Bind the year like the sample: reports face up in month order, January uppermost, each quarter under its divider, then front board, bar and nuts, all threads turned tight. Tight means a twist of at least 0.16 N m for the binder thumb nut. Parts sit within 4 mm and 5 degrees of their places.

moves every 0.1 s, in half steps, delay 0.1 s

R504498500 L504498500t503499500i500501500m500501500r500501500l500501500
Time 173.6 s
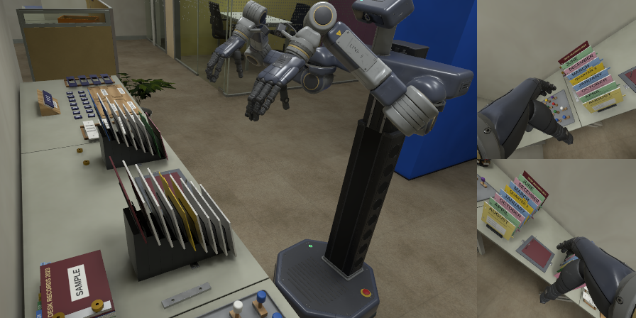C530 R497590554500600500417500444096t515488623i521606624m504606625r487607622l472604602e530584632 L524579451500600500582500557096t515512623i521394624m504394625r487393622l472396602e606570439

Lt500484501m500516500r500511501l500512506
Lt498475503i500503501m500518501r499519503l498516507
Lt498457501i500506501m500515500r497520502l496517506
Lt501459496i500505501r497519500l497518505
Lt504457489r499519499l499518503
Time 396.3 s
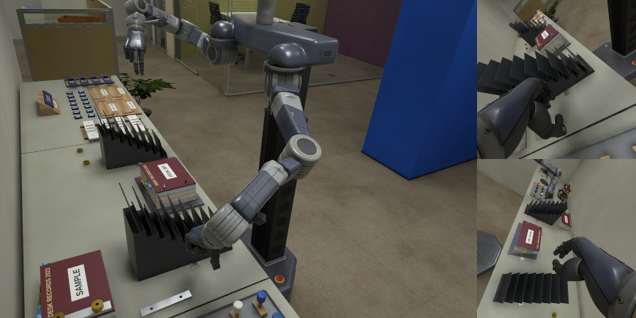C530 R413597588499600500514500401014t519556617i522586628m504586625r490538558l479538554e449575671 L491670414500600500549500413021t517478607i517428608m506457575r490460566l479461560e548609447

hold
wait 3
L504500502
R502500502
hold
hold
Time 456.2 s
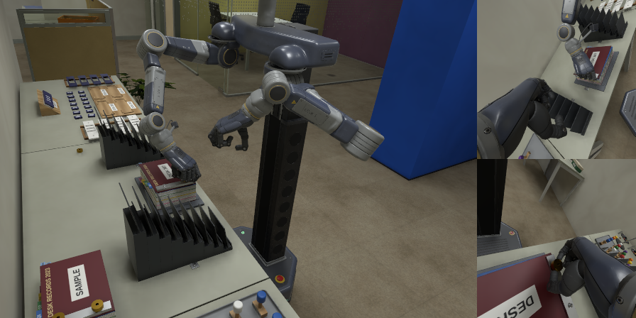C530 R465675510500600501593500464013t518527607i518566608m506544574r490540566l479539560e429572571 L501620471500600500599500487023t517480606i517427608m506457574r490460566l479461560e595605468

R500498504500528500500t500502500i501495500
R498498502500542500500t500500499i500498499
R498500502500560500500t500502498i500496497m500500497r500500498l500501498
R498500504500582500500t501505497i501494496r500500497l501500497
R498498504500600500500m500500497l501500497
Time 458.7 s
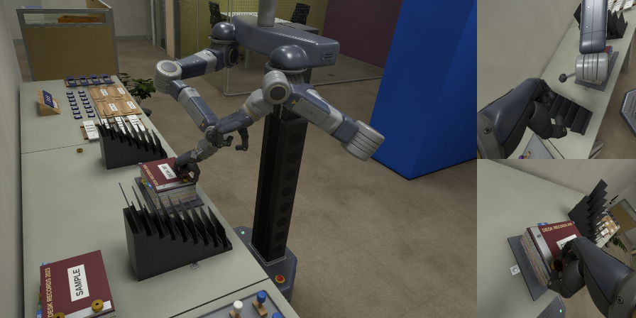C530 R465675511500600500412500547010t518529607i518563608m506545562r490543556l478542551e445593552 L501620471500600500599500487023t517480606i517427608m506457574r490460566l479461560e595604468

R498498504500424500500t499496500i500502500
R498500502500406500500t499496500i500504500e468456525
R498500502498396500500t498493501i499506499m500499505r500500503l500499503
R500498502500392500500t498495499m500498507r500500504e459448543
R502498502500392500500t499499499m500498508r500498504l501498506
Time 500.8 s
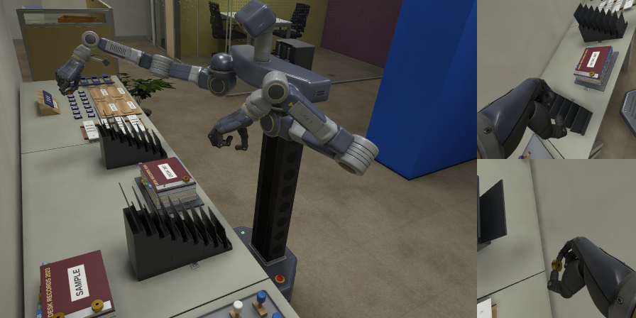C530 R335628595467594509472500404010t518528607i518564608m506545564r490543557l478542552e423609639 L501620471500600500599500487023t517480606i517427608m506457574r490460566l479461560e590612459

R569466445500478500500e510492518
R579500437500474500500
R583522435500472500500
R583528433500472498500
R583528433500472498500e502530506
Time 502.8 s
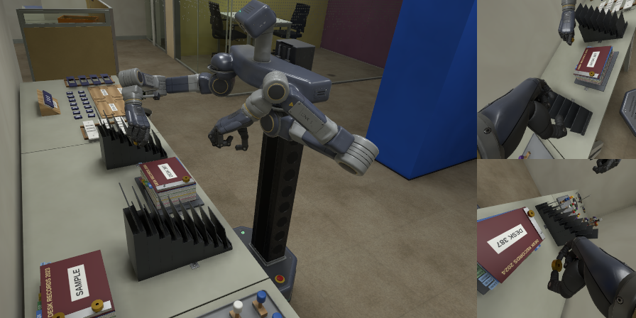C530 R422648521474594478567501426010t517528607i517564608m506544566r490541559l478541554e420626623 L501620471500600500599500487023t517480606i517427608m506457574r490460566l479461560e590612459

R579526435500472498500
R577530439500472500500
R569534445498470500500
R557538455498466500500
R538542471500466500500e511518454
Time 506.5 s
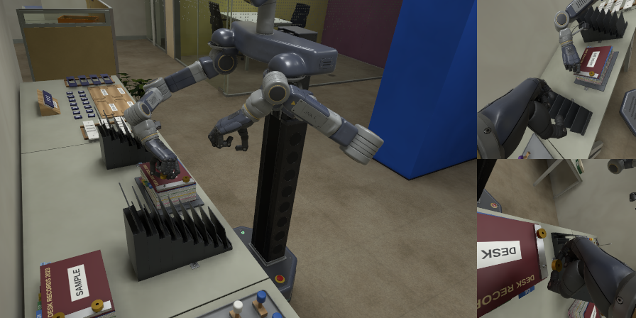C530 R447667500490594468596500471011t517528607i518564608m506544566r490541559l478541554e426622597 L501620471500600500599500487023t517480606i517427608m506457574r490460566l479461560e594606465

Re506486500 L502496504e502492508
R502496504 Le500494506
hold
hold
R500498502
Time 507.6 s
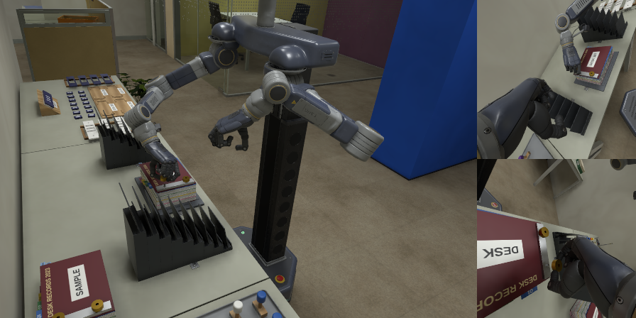C530 R447670500490594468596500471011t517528607i518564608m506544566r490541559l478541554e428620597 L501620471500600500599500487023t517480606i517427608m506457574r490460566l479461560e595605468

R502514504
R500508504
R500506502
R502506502
R502506502
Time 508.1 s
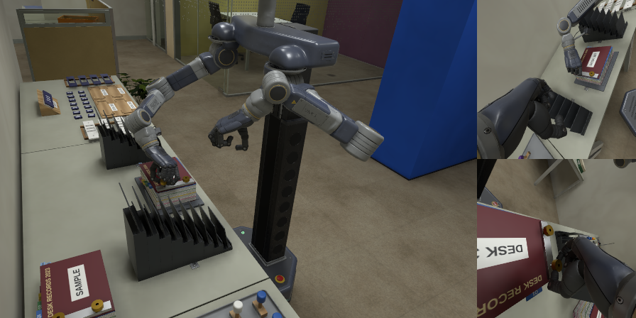C530 R447673500490594468596500471011t517528607i518564608m506544566r490541559l478541554e429622597 L501620471500600500599500487023t517480606i517427608m506457574r490460566l479461560e595605468

R500506504
hold
Rt501501499
Rt501502499
Ri501495498m500500499r499501499l501500499
Rt501503498m500501498r499501498
Rt501504498i501494498l500501498
Ri501493497m500501498r500501498
hold
R500500502500504500500t500504498i501492497l500500499
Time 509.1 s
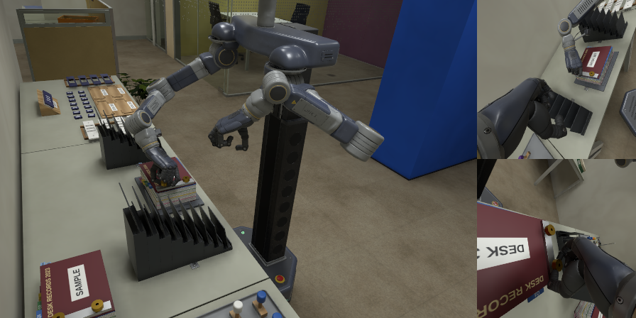C530 R447674500490594468596500471010t518529606i518564608m506545564r490542557l478541552e430623597 L501620471500600500599500487023t517480606i517427608m506457574r490460566l479461560e595605468

R500500502500524500500t500505498m500500499r500500499
R500500504500546500500e499506534
R500500504500564500500e509520542
R500500504500576502500e521536538
R500498504500580502500
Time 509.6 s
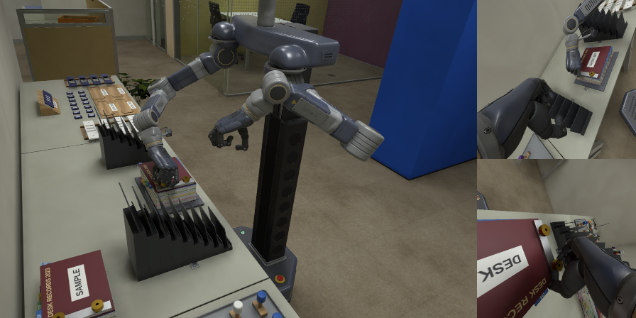C530 R447675500481594473582501443010t517529606i518564607m506545563r490543556l478542551e430625603 L501620471500600500599500487023t517480606i517427608m506457574r490460566l479461560e595605468

R502498504500580500500
R502498502498580500500
R502498502498588502500
R502498502500596502500
R502496502498570502500
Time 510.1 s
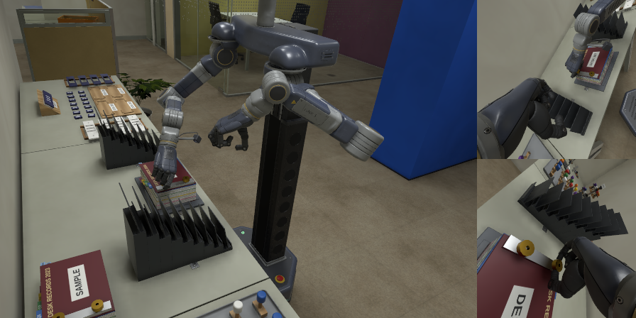C530 R446674501467594494519501402010t517529606i518563607m506545563r490543556l478542551e440636604 L501620471500600500599500487023t517480606i517427608m506457574r490460566l479461560e595605468

R502498502498530502500
R502498502
hold
Rt501504498i501494498
Rt501502498i501496498
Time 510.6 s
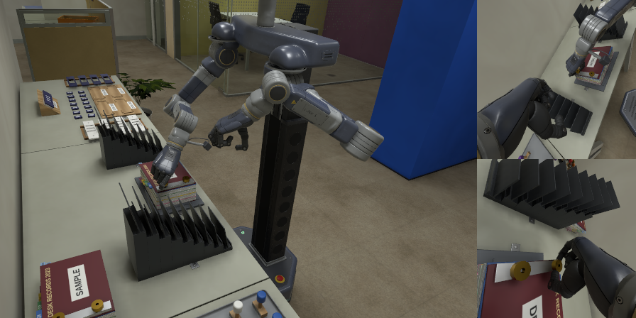C530 R446674502466594504487500401010t517529607i518563608m506545563r490543556l478542551e446641600 L501620471500600500599500487023t517480606i517427608m506457574r490460566l479461560e594605468

Rt501501499i500497499m500500501r500500501l501500501
R504498502m500499502
Rr500500502
Rm500500502l501499501
Rr500499501
Rm500500501
R502500502502496498500t500501499i500498499
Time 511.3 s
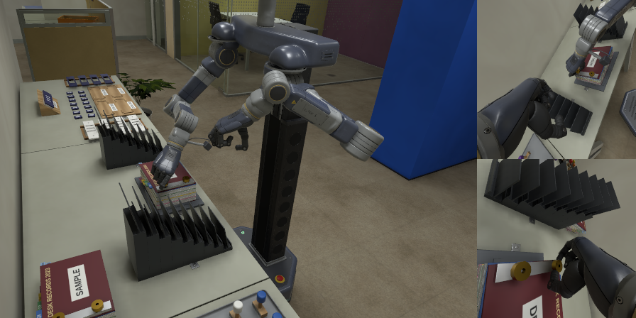C530 R446674501466594504487500401010t518528607i518564608m506545565r490542558l479541553e446641599 L501620471500600500599500487023t517480606i517427608m506457574r490460566l479461560e595605468

R502498502502486496500t500500499i500499500r500501500
R502498502502476496500t500499500i500501500m500500499l500501500
R502498502504470494500t500497500i500502500
R500500504506468492500t499496500i499504499
R500500504506466492500t499494501i499506499m500500501r500499501l500499501
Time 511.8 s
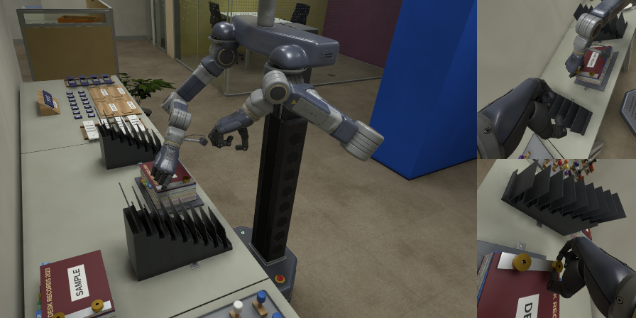C530 R446674501470595501506503400014t518526607i517566608m506544565r490543558l479541553e443639601 L501620471500600500599500487023t517480606i517427608m506457574r490460566l479461560e595605468

R500498504504464492500t499497500m500499505r500500502l500498503
R500498502504464490500m500500506r500497504l500499503
R500498502504466490500m500500506r500498504l500500503
R500498502504466492500m500500505r500499504l500500503e478472494
R500500504506466492500r500501503l500500502
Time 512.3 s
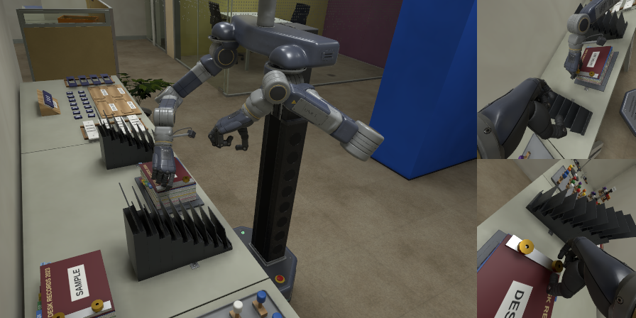C530 R447674501478597497539506408020t517522607i517571608m506544572r490540563l478540556e437633602 L501620471500600500599500487023t517480606i517427608m506457574r490460566l479461560e595605468

R500500502506466492500r500500502l500500502
R502498502504464492500r500500502
R502498502504464490500
R500498502504466490500l501499501
R500498502504466492500
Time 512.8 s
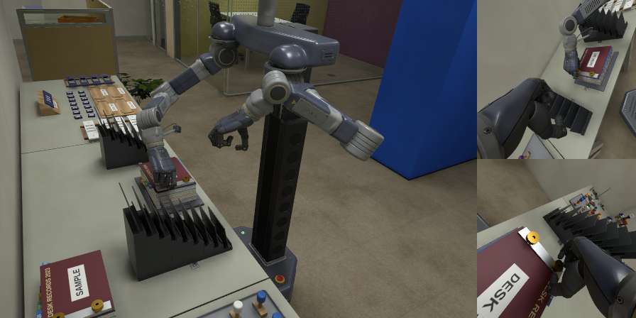C530 R447674501487599496567506426020t517522607i517571608m506544574r490541566l478540559e433627598 L501620471500600500599500487023t517480606i517427608m506457574r490460566l479461560e595605468

R500498502504464492500
R500498502504464492500
R502500502506466492500
R502500502506466492500
R502498502504468494500
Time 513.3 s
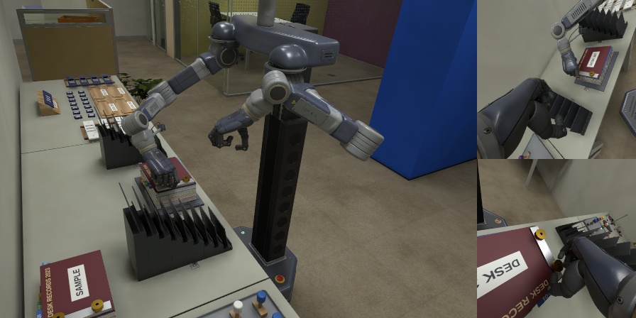C530 R447674501495600498587503450020t517522607i517571608m506544574r490541566l479539559e433623588 L501620471500600500599500487023t517480606i517427608m506457574r490460566l479461560e595605468

R500498502502474494500e501478464
R500498502502480496500
R500498502502490498500
hold
hold
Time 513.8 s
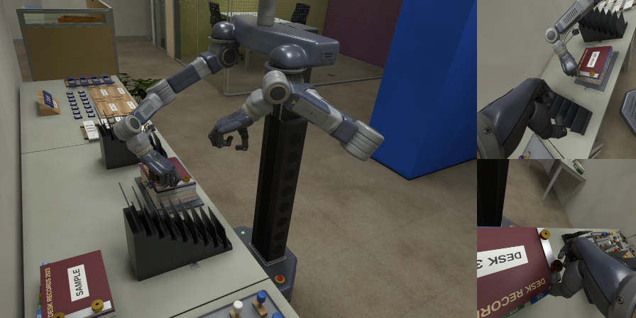C530 R447674501500600500595500470020t517522607i517571608m506544574r490541566l479539559e433619580 L501620471500600500599500487023t517480606i517427608m506457574r490460566l479461560e595605468

hold
hold
hold
R500502504
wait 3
R500498502500504500500t501505499i501495500
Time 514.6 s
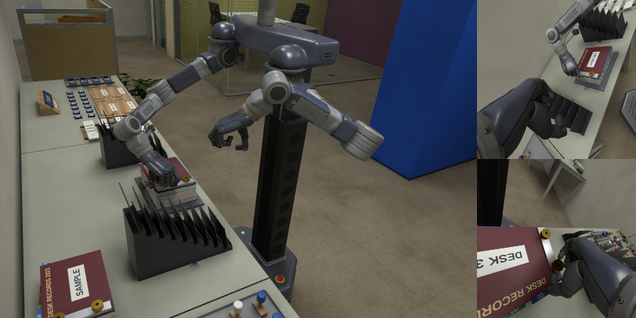C530 R447675501500600500595500470020t517522607i517571608m506544574r490541566l479539559e434619580 L501620471500600500599500487023t517480606i517427608m506457574r490460566l479461560e595605468

R500498502500508500500
R500498504500510500500i501495500
R502498504498514500500t500502500i500495500
R502498502498520500500i500495500
R500500502500528500500t500502500i500498500
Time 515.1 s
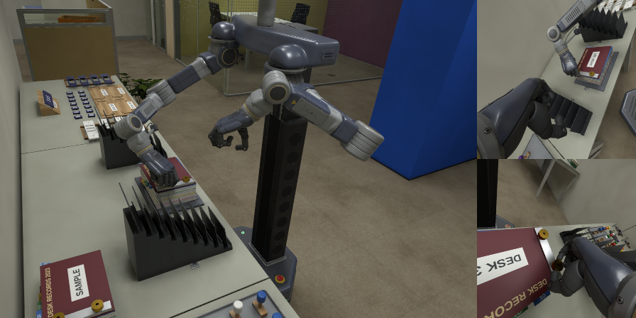C530 R447674501500600500592500460012t517527606i517565608m506544574r490541566l479539559e433620583 L501620471500600500599500487023t517480606i517427608m506457574r490460566l479461560e595605468

R498500504500542500500t500499500
R498500504500558500500t500501499i500497498m500500499r500500499l500500499e497524554
R498500504502578500500t501504498i501494497m500500497r500500497l500500497
R498502504502592502500t501506498i502493497l501500497e523550564
R498500504500596502500i501493497m500500497r500500497
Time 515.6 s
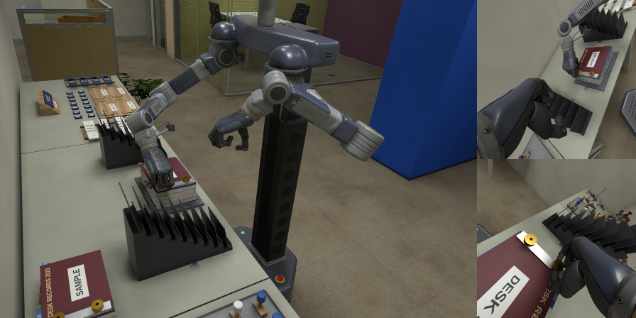C530 R447675501500600501558501418010t517529606i518564607m506544572r490540564l479539558e433626595 L501620471500600500599500487023t517480606i517427608m506457574r490460566l479461560e595605468

R498498504498596500500t500505499i501492498m500500497r500500497l501501498
R500498504498598500500m500500497l500500498
R500498504500600500500m500500497r500500497l500500498
R500500504500602500500m500500497r500500497l500500498
R500500504500606502500
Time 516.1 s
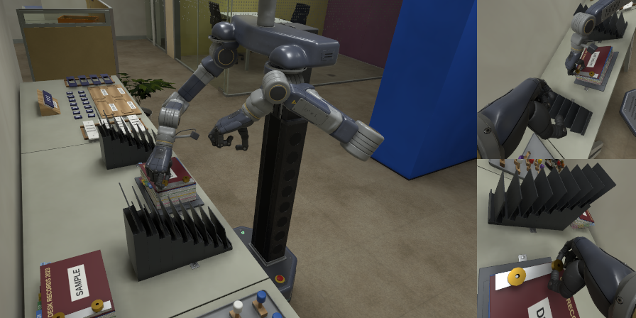C530 R447675502501600500469501405009t517529606i518564608m506544567r490540560l479539554e444640603 L501620471500600500599500487023t517480606i517427608m506457574r490460566l479461560e595605468

R500500504502608502500m500500497r500501497l500501498
R500500504502610502500e527498418
R500500504502610502500
R500500504500610502500m500501498r499501499l500501499
R500498504500596502500
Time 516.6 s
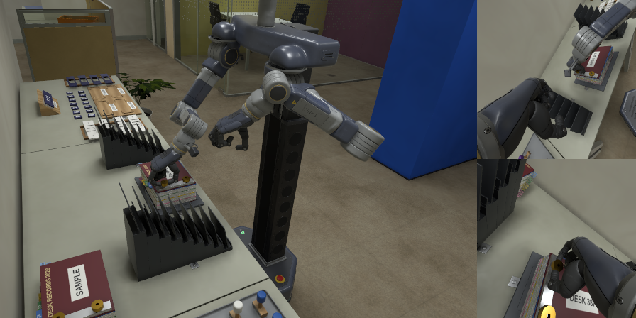C530 R447675502500600500403501477009t517529607i518563608m506544564r491541557l479541552e454643585 L501620471500600500599500487023t517480606i517427608m506457574r490460566l479461560e595605468

R500498504500560500500
R500498504500528500500t500506497r500501499
R500498504500516500500
R500500504500514500500e498490484
R500500502500514500500
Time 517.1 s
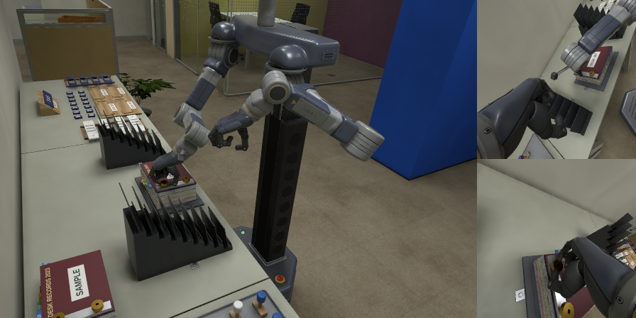C530 R447674502500600500402500518010t517529607i518563608m506545563r490542556l478541551e459639573 L501620471500600500599500487023t517480606i517427608m506457574r490460566l479461560e594605468

R500498502500514500500
R500498504500516498500
R500500504500516498500
R500498502500514500500
R500498502500514500500
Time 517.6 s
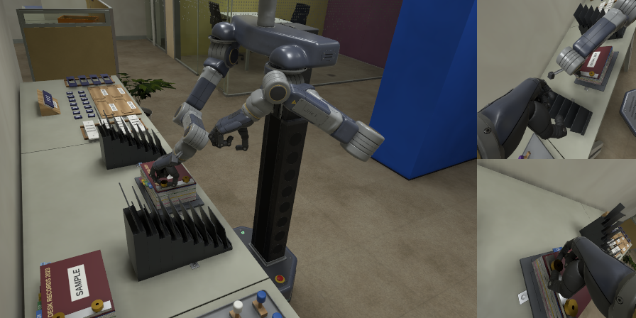C530 R447675502500600501406500534010t517529607i518563608m506545563r490542556l478541551e460637569 L501620471500600500599500487023t517480606i517427608m506457574r490460566l479461560e594605468

R500500504498516500500
R500494498496516500500e532506487
R500492494496514500500e568520483
R500498502500512500500e580524487
R500502506502508500500
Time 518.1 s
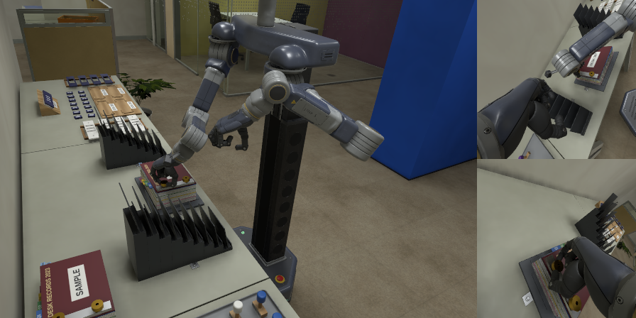C530 R447674502501600499412501547010t516529607i518563609m506545563r490542556l478541551e468639566 L501620471500600500599500487023t517480606i517427608m506457574r490460566l479461560e594605468

hold
hold
hold
R500498504500488500500t501504498i501495498
R500498504500472500500t500501499i500498499
